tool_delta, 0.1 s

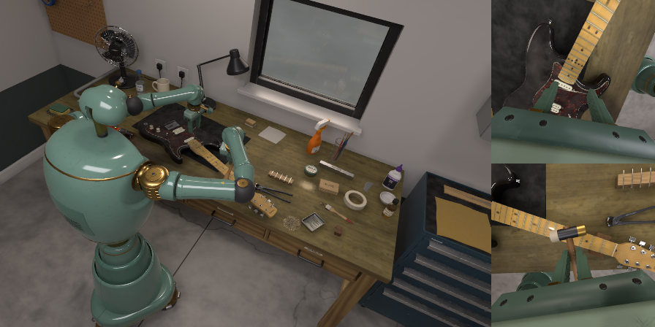R 64 1047 1086, 8 97 23, 96 -2 -26, 12. L -145 1045 1323, 1 100 0, -52 0 -86, 54. Base. Camera 1225, 8 69 72, 99 -12 0

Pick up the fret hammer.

R500501500500500500488 L501500500500500500497 B506545442
